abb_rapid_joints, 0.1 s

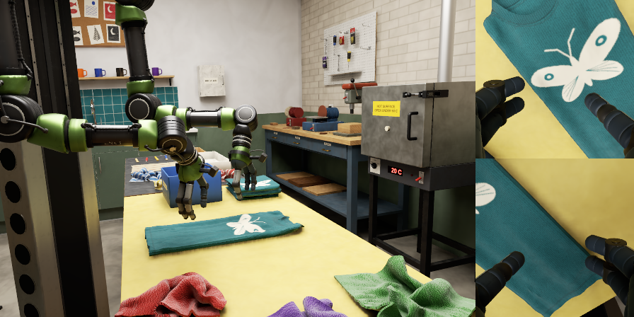R joints -37 -7 93 39 -60 117, 349 69 925, 1 9 -100, -3 -100 -9, 62, tips 0 -40 146, 12 39 147, -12 39 147. L joints 16 -5 94 31 -98 73, 417 276 924, 2 14 -99, -6 -99 -14, 61, tips 0 40 146, 12 -39 147, -12 -39 146. Torso joints 836. Base. Camera 829 -771 1227, -38 91 -17, 93 38 -4
T_ROB_R: MoveAbsJ [-37.0,-7.2,93.5,39.4,-60.1,116.5], vmax, fine, tool0;
T_ROB_R: g_MoveTo 61.9;
T_ROB_R: Set_thumb [0.0,-40.1,145.6];
T_ROB_R: Set_index [11.5,39.0,146.7];
T_ROB_R: Set_middle [-11.5,38.9,146.8];
T_ROB_L: MoveAbsJ [15.6,-4.8,93.6,30.7,-98.2,72.5], vmax, fine, tool0;
T_ROB_L: g_MoveTo 61.4;
T_ROB_L: Set_thumb [0.0,40.0,145.5];
T_ROB_L: Set_index [11.5,-38.5,146.8];
T_ROB_L: Set_middle [-11.5,-38.7,146.4];
Set_torso [835.9];
Set_base [0.0,0.0,0.0];

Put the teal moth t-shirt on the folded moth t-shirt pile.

T_ROB_R: MoveAbsJ [-40.2,-4.8,88.9,34.5,-47.9,127.1], vmax, fine, tool0;
T_ROB_R: g_MoveTo 62.5;
T_ROB_R: Set_thumb [0.0,-40.4,145.6];
T_ROB_R: Set_index [11.5,39.4,146.7];
T_ROB_R: Set_middle [-11.5,39.2,146.8];
T_ROB_L: MoveAbsJ [16.3,-10.2,97.2,27.6,-101.2,61.3], vmax, fine, tool0;
T_ROB_L: g_MoveTo 61.8;
T_ROB_L: Set_thumb [0.0,40.2,145.6];
T_ROB_L: Set_middle [-11.5,-39.0,146.5];
Set_base [0.1,0.0,0.0];
